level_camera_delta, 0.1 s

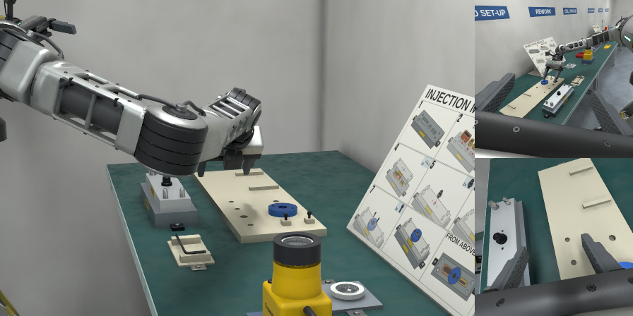R -28 376 1450, -15 68 72, 98 0 20, 78. L -411 152 1713, 75 7 -65, -63 35 -69, 110. Base. Camera 471, 0 24 97, 100 0 0

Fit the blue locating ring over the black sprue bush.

R553510485493502498500 L500500500 B500500500
